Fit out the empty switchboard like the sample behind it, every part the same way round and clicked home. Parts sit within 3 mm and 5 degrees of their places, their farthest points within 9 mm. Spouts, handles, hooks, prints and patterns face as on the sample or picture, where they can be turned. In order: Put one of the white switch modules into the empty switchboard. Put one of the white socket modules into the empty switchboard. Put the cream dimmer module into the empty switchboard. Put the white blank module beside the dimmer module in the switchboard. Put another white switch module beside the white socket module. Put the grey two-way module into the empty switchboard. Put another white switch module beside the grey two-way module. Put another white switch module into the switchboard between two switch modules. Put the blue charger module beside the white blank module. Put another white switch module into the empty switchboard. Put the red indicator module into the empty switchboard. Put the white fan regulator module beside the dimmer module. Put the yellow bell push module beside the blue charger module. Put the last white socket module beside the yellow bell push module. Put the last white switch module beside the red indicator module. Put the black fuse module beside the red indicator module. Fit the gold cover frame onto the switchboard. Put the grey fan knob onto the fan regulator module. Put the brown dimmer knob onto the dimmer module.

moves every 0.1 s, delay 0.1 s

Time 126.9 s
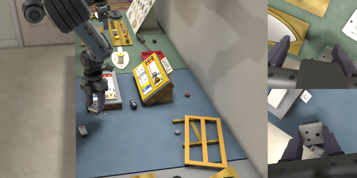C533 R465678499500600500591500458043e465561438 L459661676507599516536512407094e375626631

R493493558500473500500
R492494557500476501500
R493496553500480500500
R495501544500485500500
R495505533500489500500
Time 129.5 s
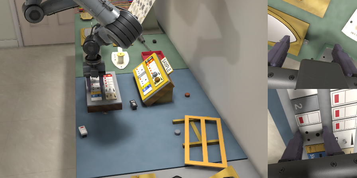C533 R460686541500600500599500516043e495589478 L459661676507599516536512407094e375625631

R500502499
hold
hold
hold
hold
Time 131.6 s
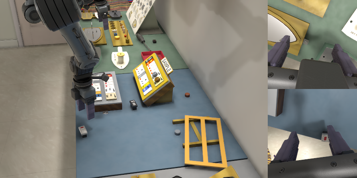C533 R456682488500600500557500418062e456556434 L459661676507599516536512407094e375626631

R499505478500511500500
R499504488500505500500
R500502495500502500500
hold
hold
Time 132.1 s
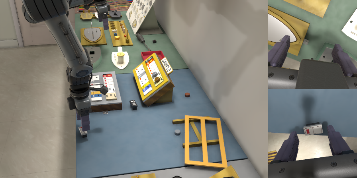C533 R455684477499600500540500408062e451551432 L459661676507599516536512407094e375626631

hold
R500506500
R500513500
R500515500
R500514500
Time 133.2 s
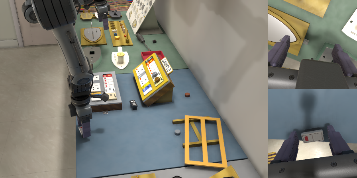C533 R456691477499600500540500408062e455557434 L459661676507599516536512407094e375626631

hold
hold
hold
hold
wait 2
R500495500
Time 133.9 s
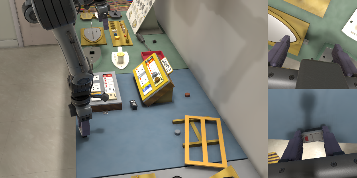C533 R456691477499600500540500408043e455557434 L459661676507599516536512407094e375626631

R500488501
R500479507500498500500
R500473517500495500500
R500476534500490500500
R499483548500485500500
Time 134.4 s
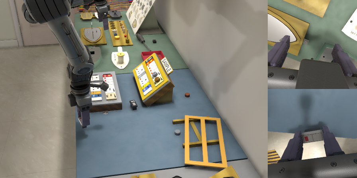C533 R455681482500600500545500411043e452552432 L459661676507599516536512407094e375626631

R499490556500481500500e534530515
R500495557500478500500e546538524
R500497557500476500500
R499497557500475500500
R499497557500474500500
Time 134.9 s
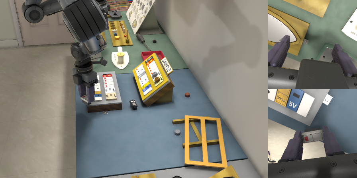C533 R455677513500600500577500436043e471569443 L459661676507599516536512407094e375625631

R499498556500474500500e554540574
R500497556500475500500
R499497556499475501500e542521588
R498497557499475501500e541502597
R499497557500476500500e535485598
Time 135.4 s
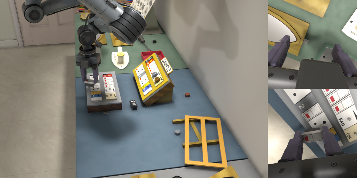C533 R455675545500600500598501481043e498588483 L459661676506599516536513407094e375625631

R499498554500479500500e520484583
R498500549500483500500e508486567
R498503540500487500500e501491549
R499507530500491500500e497499530
R500508517e496504513
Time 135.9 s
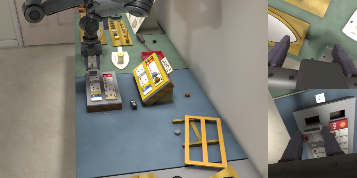C533 R454675570500600500599500512043e508581526 L459661676507599516536513407094e375626631

R500508506501499500500e498504502
R500505501
hold
R500500500
hold
R500501499
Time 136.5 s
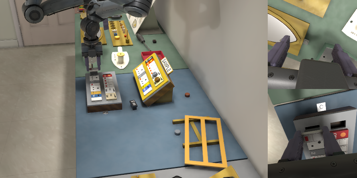C533 R454678574500600500599500516043e507583529 L459661676507599516536512407094e375626631

R500503499
R500506500
R499507500
R499508500
R500509500
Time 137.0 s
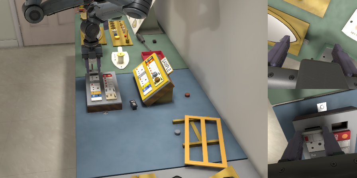C533 R454681574500600500599500516043e506584529 L459661676507599516536512407094e375626631

R501511500
R500512499
R499511499
R499510499
R499508498
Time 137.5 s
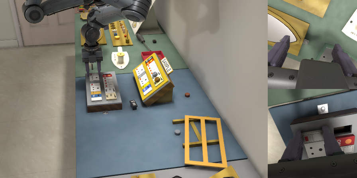C533 R454686574500600500599500516043e505586528 L459661676507599516536512407094e375626631

R499508498500500500500
hold
hold
R500505499
R500503499500500500510
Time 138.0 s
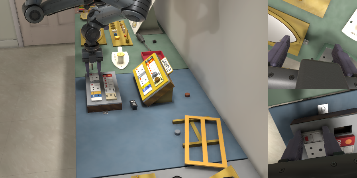C533 R454686574500600500599500516043e505587529 L459661676507599516536512407094e375626631

R500502500
hold
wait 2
R500500500
hold
hold
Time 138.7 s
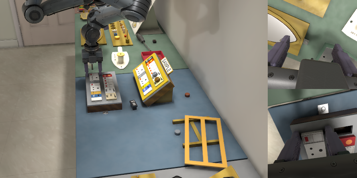C533 R454686574500600500599500516053e505587529 L459661676507599516536512407094e375626631

R500494500
R502488498500501500509
R509484491500505500500
R517483481500510500500
R527489470500518500500
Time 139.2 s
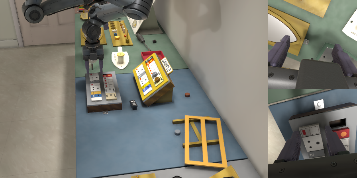C533 R457680571500600500599500511053e507584526 L459661676507599516536512407094e375626631

R534497463500526500500
R536501461500530500500
R535503461500532500500
R535505462500533500500
R535505463500533500500
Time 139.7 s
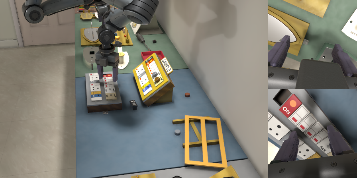C533 R475679551500600500591500458062e509577496 L459661676507599516536512407094e375626630

R535504463500533500500
R535504463500532500500e484487459
R534504463500530500500e484487465
R532504466500526500500e485489470
R527504471500520500500
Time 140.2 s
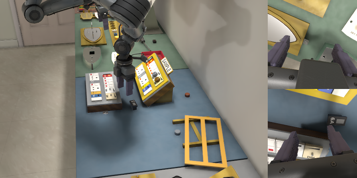C533 R495682530500600500550500414062e500570471 L459661676507599516536512407094e375625630

R521504477500514499500
R514504485500508499500
R507504492500504500500
R503503497
hold
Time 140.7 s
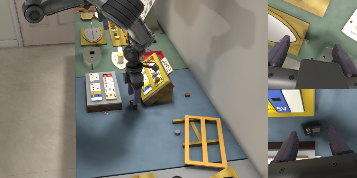C533 R504684521500600500532500405062e495568463 L459661676507599516536512407094e375626631

R500500500500500500500
hold
R500501500
R500506500
R500511500
R500514501
R499514501
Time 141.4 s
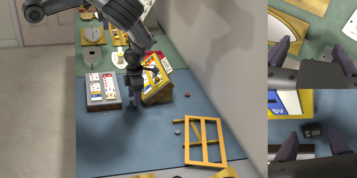C533 R504687521500600500532500405062e496569464 L459661676507599516536512407094e375626631

R500510500
R500505500
hold
hold
R500500500500500500469
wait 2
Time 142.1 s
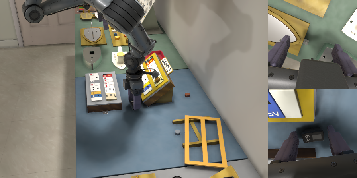C533 R504691521500600500532500405062e496572465 L459661676507599516536512407094e375626631

hold
hold
hold
hold
hold
R500494500
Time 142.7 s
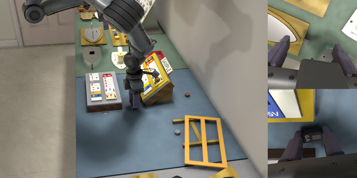C533 R504691521500600500532500405043e496572465 L459661676507599516536512407094e375626631

R499488501
R495481509500496500500
R489477519500490500500
R482479531500481500500e516494520
R476484540500473500500e521500532
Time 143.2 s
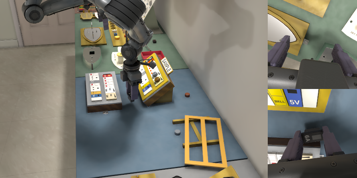C533 R500682527500600501543500410043e497569465 L459661676507599516536512407094e375626631

R474489543499469500500e522505538
R475491542500467500500e520505543
R476492540500466500500
R475492540500465501500
R475492541500466501500
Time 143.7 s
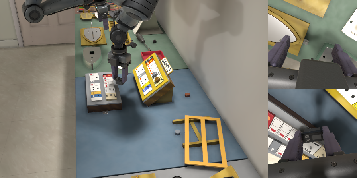C533 R486676550500600500588500452043e508570487 L459661676507599516536512407094e375625631

R476492541500467500500
R476494540500469500500
R477498538500474500500
R481504531500481500500
R486510523500488500500
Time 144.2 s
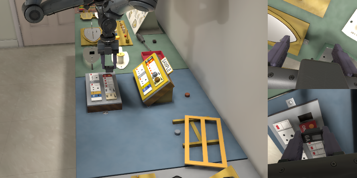C533 R473674572500600500600500508043e512573516 L459661676506599516536512407094e375625631

R492512512500494500500
R497510504501498500500
R500506500
R501502499500500500500
hold
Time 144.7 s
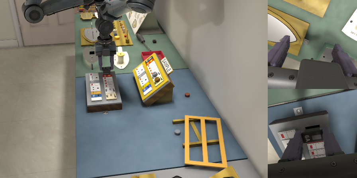C533 R470678577500600500599500517043e510577524 L459661676507599516536512407094e375625631

hold
R500502499
R500505499
R500507500
R500508500
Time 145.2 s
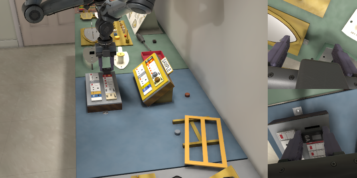C533 R470680577500600500599500517043e510577523 L459661676507599516536512407094e375625631

R500510500
R500511500
R500511499
R500511499
R499510498
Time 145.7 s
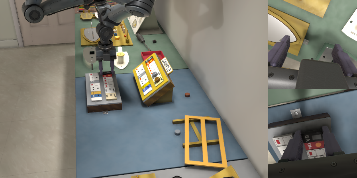C533 R470685577500600500599500517043e509580524 L459661676507599516536512407094e375625631

R499508498
R499507498
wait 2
R499504499
R500502499500500500510
R500501499
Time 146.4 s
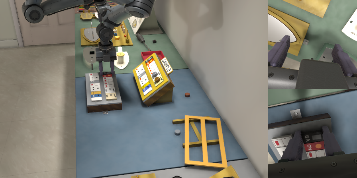C533 R470686577500600500599500517043e508581524 L459661676507599516536512407094e375625631

hold
hold
hold
hold
R500494500
R501489498500500500481
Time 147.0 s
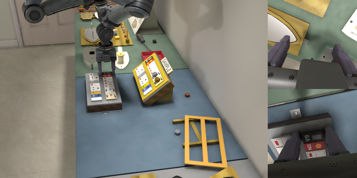C533 R470686576500600500599500517053e508581524 L459661676507599516536512407094e375626631

R508487486
R515489472500501500500
R522493458500502500500
R526497449500503500500e503481444
R528499447500504500500e498480442
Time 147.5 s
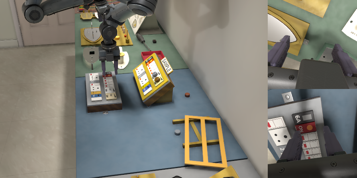C533 R476680565500600500599500515038e511575510 L459661676507599516536512407094e375625630

R528500447500504500500e491483439
R528500447500504500500e481490434
R529500446500504500500
R531501447500504500500
R533501449500505500500e472491453
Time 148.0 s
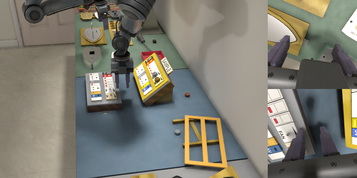C533 R492680535500600500600500507034e505566476 L459661676507599516536512407094e375626630

R534502450500505500500e472494460
R534502450500505500500
R538501453500505500500
R540501454500504500500
R541502455500504500500
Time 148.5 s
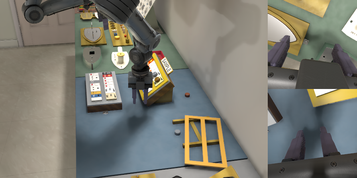C533 R512681507500600500600500498034e491561456 L459661676507599516536512407094e375626631

R542503456499504500500
R544502458499504499500
R545502460500504499500
R542503462500504500500e511501512
R538503465500503500500
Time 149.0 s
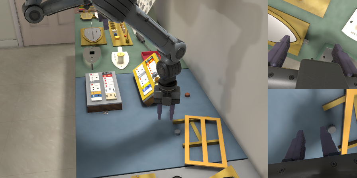C533 R533682485500600500600500491034e491560455 L459661676507599516536512407094e375626631

R532502471500502500500
R524503477
R516504485499501499500
R509504492
R503502496
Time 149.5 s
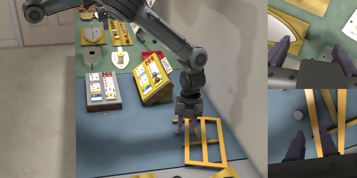C533 R552684468500600501599500487034e497563463 L459661676507599516536512407094e375626631

hold
R500500500
hold
R500501501
R500506501
R500511500
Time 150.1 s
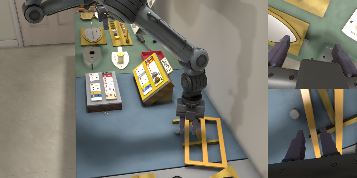C533 R553685467500600500599500486034e497564463 L459661676507599516536512407094e375626631

R500514500
R500514500
R500510500
R500505500
hold
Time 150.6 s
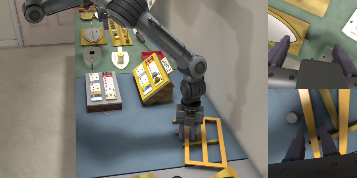C533 R552691468500600500599500486034e498568467 L459661676507599516536512407094e375626631

R501500500
R501500500500500500473
hold
hold
hold
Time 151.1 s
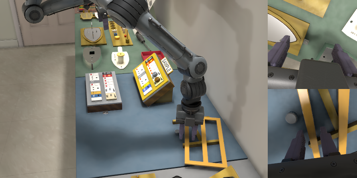C533 R553691468500600500599500486033e498569467 L459661676507599516536512407094e375626631

hold
hold
hold
hold
R499494500
R496488500
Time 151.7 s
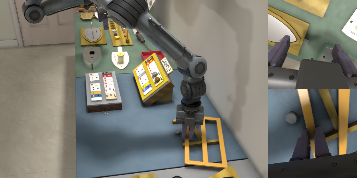C533 R552691468500600500599500486015e498569467 L459661676507599516536512407094e375626631

R484485499
R467485499500499500500
R450487500500497500500
R441491501500497500500
R437493502501497501500
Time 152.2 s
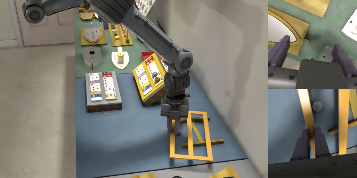C533 R535684467500600499599499489015e489560453 L459661676507599516536512407094e375626631

R437494503501496501500
R438494506500496500500
R439494512500496500500
R442494520501495500500
R444496528501495501500
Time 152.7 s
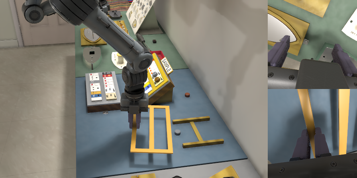C533 R501680471500600500600500497015e467554438 L459661676507599516536512407094e375626631

R449497536500496501500
R455497544500496500500
R462498550501495500500
R467499553500495500500
R471499556500496500500
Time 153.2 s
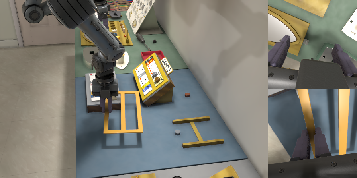C533 R475678494500600500600500506015e465556437 L459661676506599516536512407094e375626631

R473500558501496500500
R474500558501496500500
R475500557500496500500
R476500555500496500500
R477500552500497500500
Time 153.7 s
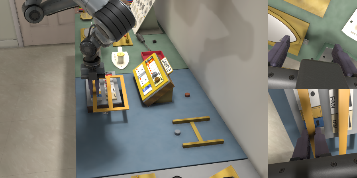C533 R460678526500600500599500513015e489575459 L459661676506599516536512407094e375626631

R481500543500498500500
R485501533e515519555
R490503521500499500500e509510539
R495503512
R497501505
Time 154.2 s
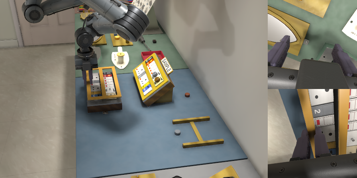C533 R451679545500600500599500517015e501589491 L459661676507599516536513407094e375625631

R499500501
hold
hold
R502502499499500503500
R503504499499500506500
R503504500499500507500
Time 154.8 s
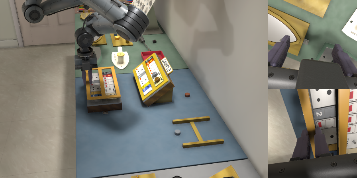C533 R451680546498600500599502517015e501590492 L459661676507599516536512407094e375626631

R501503500499500505500
R498502500
R497502500500500501500
R498502499
R499502499
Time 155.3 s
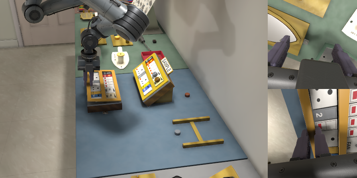C533 R451682546490600499598510517015e501589490 L459661676507599516536512407094e375626631

R499502500500500499500
R499502500500500498500
R500501500500500498500
R500501500
R500501500501500499500
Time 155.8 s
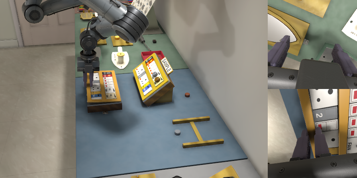C533 R451683546492600499598508516015e500590490 L459661676507599516536512407094e375626631

R499501500501500498500
R499501500500500498500
R499502500500500498500
hold
hold
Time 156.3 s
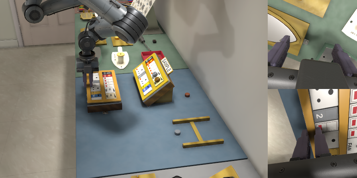C533 R451684546496600499599504517015e500591491 L459661676507599516536512407094e375626631

hold
R500501500500500500510
hold
hold
hold
hold
